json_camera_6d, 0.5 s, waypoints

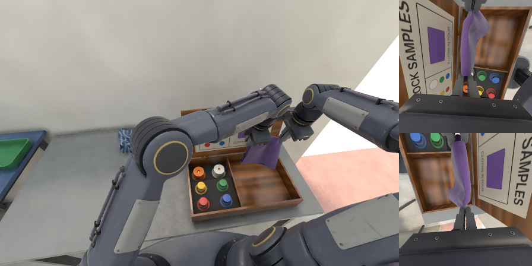R 325 18 633, -3 52 85, -14 -85 51, 3. L 186 32 619, -2 51 86, 13 85 -51, 9. Base. Head -8 47. Camera 1544, 0 -68 -73
{"right": {"position": [0.325, 0.018, 0.633], "rotation": [-0.990, 0.102, -0.097, -0.137, -0.848, 0.511], "gripper": 0.003}, "left": {"position": [0.186, 0.032, 0.619], "rotation": [0.991, -0.102, 0.090, 0.134, 0.851, -0.507], "gripper": 0.009}, "base": [0.000, 0.000, 0.000], "head": [-0.138, 0.821]}

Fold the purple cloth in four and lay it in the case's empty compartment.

{"right": {"position": [0.326, 0.018, 0.634], "rotation": [-0.990, 0.102, -0.096, -0.136, -0.849, 0.511], "gripper": 0.005}, "left": {"position": [0.188, 0.032, 0.619], "rotation": [0.991, -0.100, 0.091, 0.133, 0.852, -0.507], "gripper": 0.005}, "base": [0.000, 0.000, 0.000], "head": [-0.141, 0.821]}
